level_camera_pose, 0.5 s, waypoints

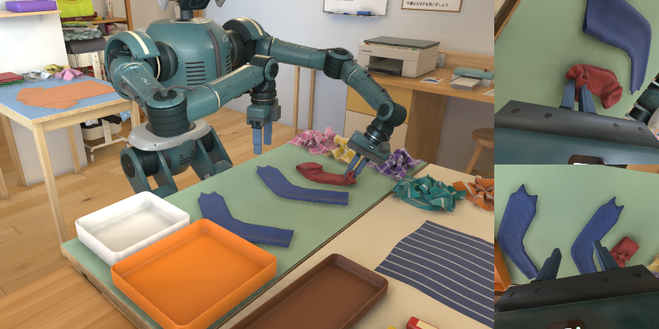R 38 434 1051, 0 100 0, 40 0 91, 61. L 294 544 1083, -46 89 -1, -86 -44 26, 9. Base. Camera 565, 0 42 91, 100 1 0
R510608513500600500540500591061 L573636521454589499414456526009 B500500500

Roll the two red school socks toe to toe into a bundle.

L572632521463593500411464529006
